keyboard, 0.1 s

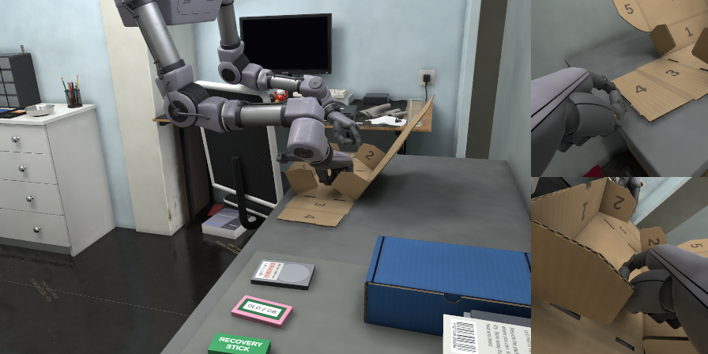R 155 452 1093, 23 97 7, 46 -17 87, 0, tips 33 78 95, 26 103 124, 5 40 64, -11 38 59, -27 36 54. L 234 455 1455, -8 90 -43, -80 20 57, 0, tips 33 -78 95, 26 -110 121, 5 -40 64, -11 -38 59, -27 -36 54. Base. Camera 1297, -2 34 94, 100 5 0

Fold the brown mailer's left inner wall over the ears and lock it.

R> index 0 2 0 L> d1 r2 w4 i3 e2 l1
